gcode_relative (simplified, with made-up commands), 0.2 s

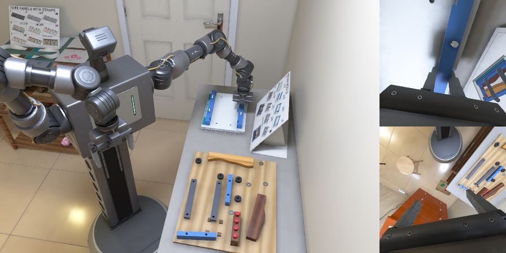R 364 -130 495, 0 0 -100, 0 100 0, 110. L 109 777 42, 0 0 -100, 76 65 0, 28. Base. Camera 1091 -397 1282, -58 46 -67, 63 77 -1

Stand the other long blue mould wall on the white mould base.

T2 G91 G1 X0.0 Y0.2 Z-2.4 A-0.2 B0.0 C-0.1 S42.7
